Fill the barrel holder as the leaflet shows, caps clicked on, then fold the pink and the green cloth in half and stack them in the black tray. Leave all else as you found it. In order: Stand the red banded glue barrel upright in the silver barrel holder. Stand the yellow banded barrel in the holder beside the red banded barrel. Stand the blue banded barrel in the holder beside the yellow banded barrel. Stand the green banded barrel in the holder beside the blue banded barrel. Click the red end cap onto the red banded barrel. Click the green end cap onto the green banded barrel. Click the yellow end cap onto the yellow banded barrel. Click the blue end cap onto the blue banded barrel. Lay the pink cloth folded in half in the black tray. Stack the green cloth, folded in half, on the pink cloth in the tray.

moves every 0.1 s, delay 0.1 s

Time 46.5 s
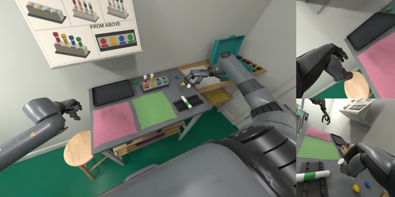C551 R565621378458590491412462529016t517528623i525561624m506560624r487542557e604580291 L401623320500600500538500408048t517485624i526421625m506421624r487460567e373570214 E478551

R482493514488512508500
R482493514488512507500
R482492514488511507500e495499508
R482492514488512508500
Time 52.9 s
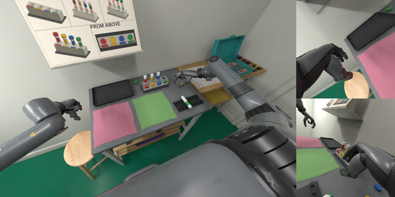C551 R550623380450586487420461546032t517522624i526571625m506571625r487541566e602583291 L401623320500600500538500408048t517485624i526421625m506421624r487460567e373570214 E478551

R509502482512488493500e510492489
R510502482512488493500
R510502481512488492500
R509502481511488492500
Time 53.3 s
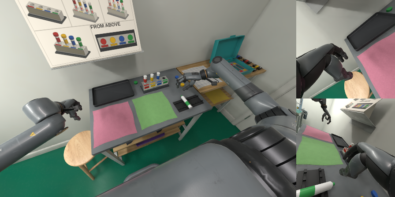C551 R555625373462592496410464523032t517522624i526571625m506571625r487541566e607581285 L401623320500600500538500408048t517485624i526421625m506421624r487460567e373570214 E478551

R510502482511488493500
R510503482512488493500
R510503481512488493500
R510503481512488493500
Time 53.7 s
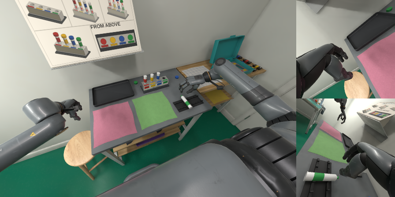C551 R560626365473596508404472501032t517522624i526571625m506571625r487541566e611578278 L401623320500600500538500408048t517485624i526421625m506421624r487460567e373570214 E478551

R510503481512489492500
R510503481512489492500
R510503481511488493500
R509506482511488493500e506494481
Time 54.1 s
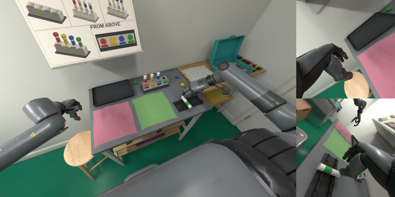C551 R564627357481596522403486480032t517522624i526571625m506571625r487541566e614576269 L401623320500600500538500408048t517485624i526421625m506421624r487460567e373570214 E478551

R508510484510490493500
R505515490507494496500
R502517496
R501513499500499500500
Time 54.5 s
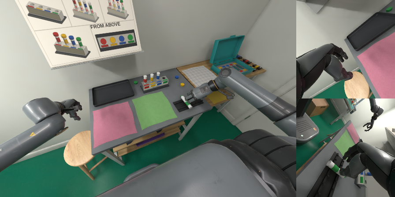C551 R568631351486593534406499465032t517522624i526571625m506571625r487541566e616575262 L401623320500600500538500408048t517485624i526421625m506421624r487460567e373570214 E478551

R500508500
R500504500
hold
hold
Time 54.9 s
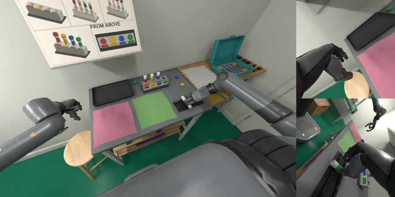C551 R568636351486593534407499464032t517522624i526571625m506571625r487541566e616577262 L401623320500600500538500408048t517485624i526421625m506421624r487460567e373570214 E478551

R500500500
hold
hold
R501509499501500499500
R502518499501500498500t500503500i500498500m500497500
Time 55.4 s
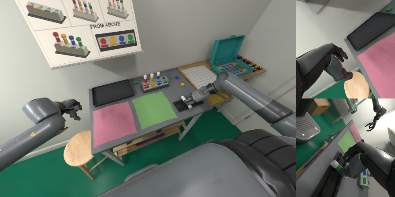C551 R568636351486593534407499464032t517522624i526571625m506571625r487541566e616577262 L401623320500600500538500408048t517485624i526421625m506421624r487460567e373570214 E478551

R501520500t500505500i500495500m500495500
R500517500t500505500m500495500
Rt500505500i500495500m500495500
Rt500504500i500495500m500495500
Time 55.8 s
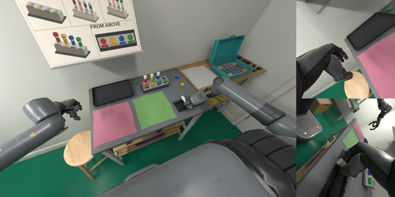C551 R569644351487593534407500464023t517527624i525566625m506566625r487541566e615579262 L401623320500600500538500408048t517485624i526421625m506421624r487460567e373570214 E478551

R500500500t500504500i500495500m500495500
R500501500t500499500i500501500m500495500
Rt501507498i500497499m500497499
Rt502519494i499491497m500493496r500500498
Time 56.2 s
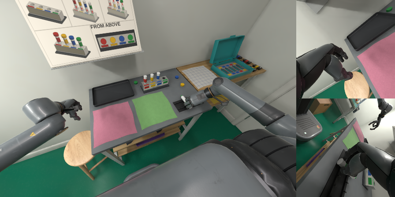C551 R569644351487593534407501464020t516527624i525564625m506562625r487541566e615580263 L401623320500600500538500408048t517485624i526421625m506421624r487460567e373570214 E478551

Rt504530488i499485495m500488493r500500497
Rt504532487i499484494m500486493
R500498500m500486493r500500497
R500487500t504530488r500500497e503492500
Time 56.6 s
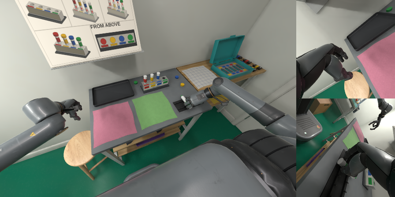C551 R569644351487593534407501464015t516531623i525563624m506562624r487541564e615580262 L401623320500600500538500408048t517485624i526421625m506421624r487460567e373570214 E478551

R500475501
R498470504497503502500r500500497
R496471508494506505500
R494478514491509507500
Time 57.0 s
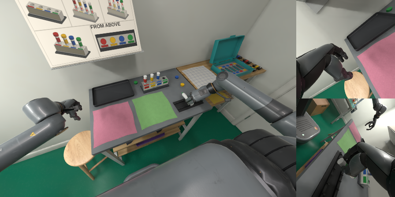C551 R568634352486594532406498467015t516531623i525563624m506561624r487541560e616576263 L401623320500600500538500408048t517485624i526421625m506421624r487460567e373570214 E478551

R493487517490512508500r500501498
R493492518489513509500
R492493517489512509500e495502517
R492493517489512509500t505530488r500501499e495502516
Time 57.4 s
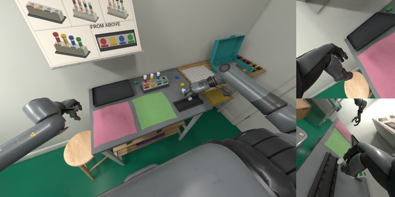C551 R565628358479596520403482485015t516531623i525563624m506561624r487542558e614577269 L401623320500600500538500408048t517485624i526421625m506421624r487460567e373570214 E478551

R492493517489513509500e495504514
R492493517489513509500e494506513
R493492517489512509500e494504512
R493493516489512509500
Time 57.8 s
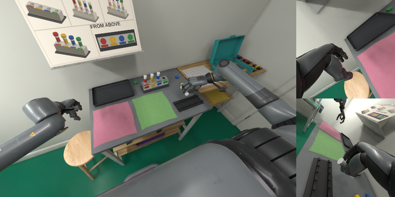C551 R561625365468595508406468508015t516531623i525563624m506561624r486542557e612578276 L401623320500600500538500408048t517485624i526421625m506421624r487460567e373570214 E478551

R493493517490513509500
R492493517490513509500
R492493516489513508500
R492493516489513508500
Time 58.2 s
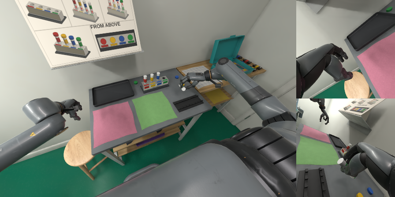C551 R557622373456590500415459532015t516531623i525563624m506561624r486542557e609581281 L401623320500600500538500408048t517485624i526421625m506421624r487460567e373570214 E478551

R493493517489513509500
R493494516490512509500
R493493516490512509500
R493493516489513509500
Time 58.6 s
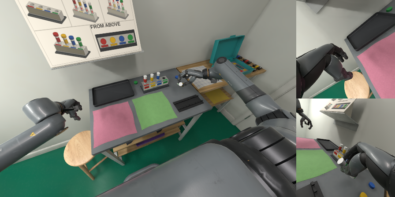C551 R554619380444583495428455554015t516531623i525563624m506561624r486542557e607582284 L401623320500600500538500408048t517485624i526421625m506421624r487460567e373570214 E478551

R492493516489513509500e498499505
R492494516489513509500e499498504
R493493516490513509500
R493494515490513508500
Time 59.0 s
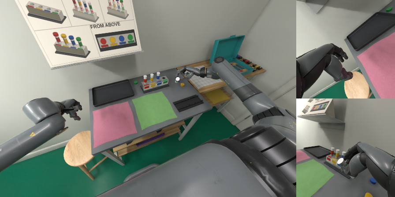C551 R550615387432573493447458574015t516531623i525563624m506561624r486542557e605582287 L401623320500600500538500408048t517485624i526421625m506421624r487460567e373570214 E478551

R492493515489513508500
R492493515489513509500
R492493515490513509500
R493494515489513509500
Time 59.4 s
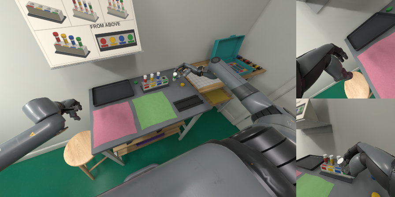C551 R546612394422562496468466588015t516531623i525563624m506561624r486542557e605582288 L401623320500600500538500408048t517485624i526421625m506421624r487460567e373570214 E478551

R493494515489513509500
R492494515490512509500
R492493515490512508500
R492493515489513508500e503482507
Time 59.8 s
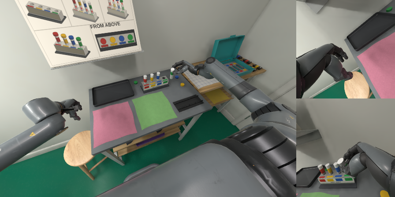C551 R542609401414550502489478597015t516531623i525563624m506561624r486542557e605580290 L401623320500600500538500408048t517485624i526421625m506421624r487460567e373570214 E478551

R491493515489513509500e502480509
R489495516489513509500
R488496517490512508500
R486499516493508505500
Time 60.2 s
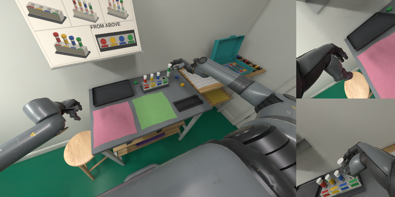C551 R538606408409540511510495599015t516531623i525563624m506561624r486542557e605573294 L401623320500600500538500408048t517485624i526421625m506421624r487460567e373570214 E478551

R485502514497504502500
R488503510
R494502505500501500500
R498501502
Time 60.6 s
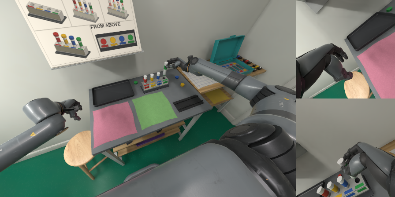C551 R532607413408537514516500599015t516531623i525563624m506561624r486542557e602569300 L401623320500600500538500408048t517485624i526421625m506421624r487460567e373570214 E478551

Rt506530488i499483494m500486494
hold
hold
R499508499499500499500
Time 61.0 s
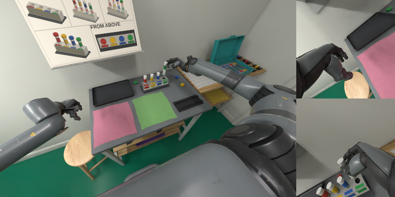C551 R532607414408537515516500599015t517531623i525563625m506561624r486542557e601569301 L401623320500600500538500408048t517485624i526421625m506421624r487460567e373570214 E478551

R499517499499500498500
R500522500
R500525500
R500526499
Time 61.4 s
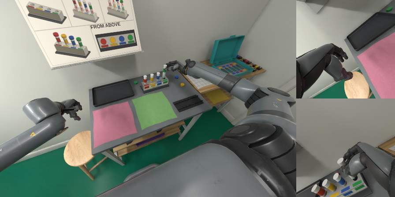C551 R532615414409539515516501599015t517531623i525563625m506561624r486542557e600573301 L401623320500600500538500408048t517485624i526421625m506421624r487460567e373570214 E478551

R500525499
R499521500
R499516500
R500509500499500500500
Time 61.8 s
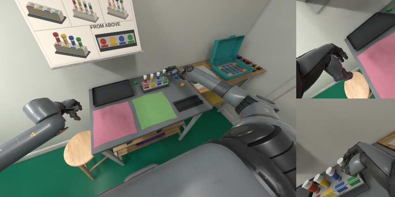C551 R532625414409539515516501599015t517531623i525563625m506561624r486542557e596582300 L401623320500600500538500408048t517485624i526421625m506421624r487460567e373570214 E478551

hold
R499501500
Rt504529488m500487494
Rt503523492i499487496m500490496
Rt501508498i500495499m500497499
R500501500t500499500i500501500m500501500
R501501500t500499500i500501500e501497501
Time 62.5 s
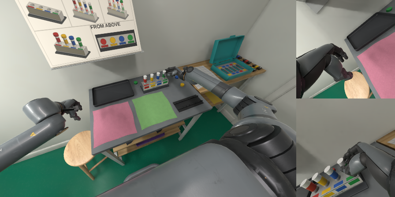C551 R532626414409539515516501599016t517530623i525564625m506561624r486542557e595583300 L401623320500600500538500408048t517485624i526421625m506421624r487460567e373570214 E478551

R503499499t500499500i500502500m500502500
R513492498t500498500i500502500m500502500
R524485497t500495500i501505500m500507500r500499501
R528483496t500493500i501505500m500508500r500499505
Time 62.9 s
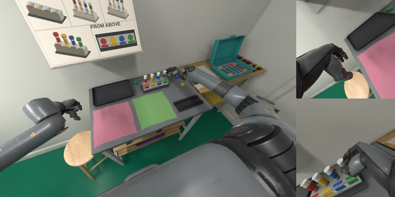C551 R535625413409539514516502599020t517528623i525566625m506564624r486542557e597582299 L401623320500600500538500408048t517485624i526421625m506421624r487460567e373570214 E478551

R526485496t500495500r500498506 L501499500
R515491497r500499506
Rr500499505
R498500501 L499501500
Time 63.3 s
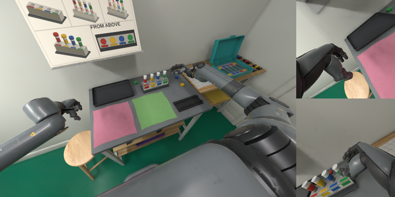C551 R545619412409539514516501599033t517522623i526571625m506571624r487540563e601579296 L401623321500600500538500408048t517485624i526421625m506421624r487460567e372570215 E478551

Rr500500502
B501500500
B510500500
B524500500
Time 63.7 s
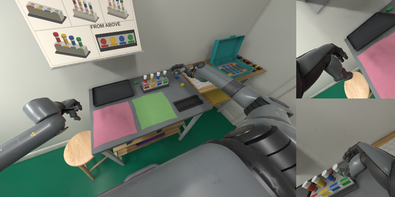C551 R544619412409539514516501599033t517522623i526571625m506571624r487540566e601579296 L401623320500600500538500408048t517485624i526421625m506421624r487460567e373570214 E478551

B536500500
B539500500
B532500500
B517500500
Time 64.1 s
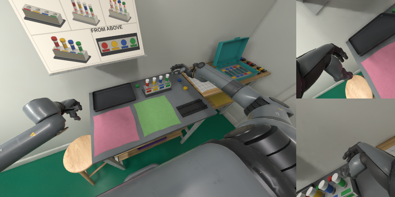C551 R544619412409539514516502599033t517522623i526571625m506571624r487540566e601579295 L401623320500600500538500408048t517485624i526421625m506421624r487460567e373570214 E478551

hold
hold
hold
hold
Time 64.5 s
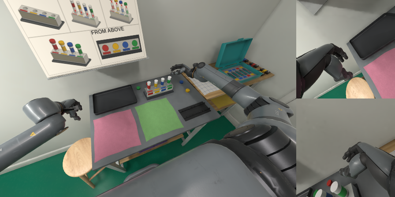C551 R544619412409539514516501599033t517522623i526571625m506572624r487540566e601579297 L401623321500600500538500408048t517485624i526421625m506421624r487460567e372570215 E478551

hold
hold
hold
hold
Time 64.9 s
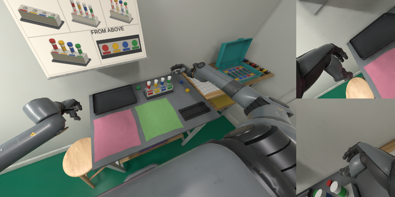C551 R544619412409539514516502599033t517522623i526571625m506572624r487540566e601579295 L401624320500600500538500408048t517485624i526421625m506421624r487460567e373570213 E478551

hold
hold
Re498507498
R499499500e495516495
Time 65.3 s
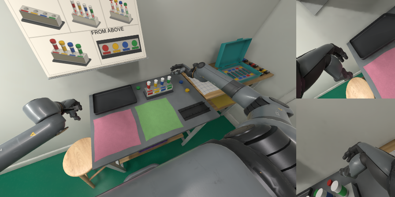C551 R544619412409539514516501599033t517522623i526571625m506572624r487540566e601579296 L401623320500600500538500408048t517485624i526421625m506421624r487460567e373570214 E478551

Re493521493
Re491523493
Re488525493
R499500500e485526494
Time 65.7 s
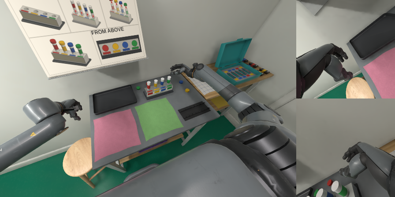C551 R544619412409539514516502599033t517522623i526571625m506572624r487540566e598588294 L401623320500600500538500408048t517485624i526421625m506421624r487460567e373570214 E478551

R497494495500500498500t500496500i500505500m500505500e492518491
R494484486499500493500e509500488
R491473477498500488500
R486465469498499485500m500501500
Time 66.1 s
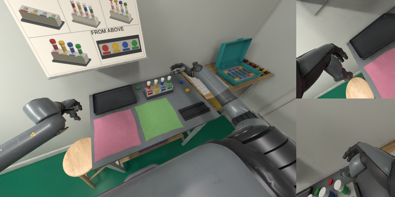C551 R543616409411544514516502599040t517519623i526575625m506575624r487540566e596594289 L401623320500600500538500408048t517485624i526421625m506421624r487460567e373570214 E478551

R482462466498499483500
R481464467497500482500
R479471473497500482500
R476481481497499482500
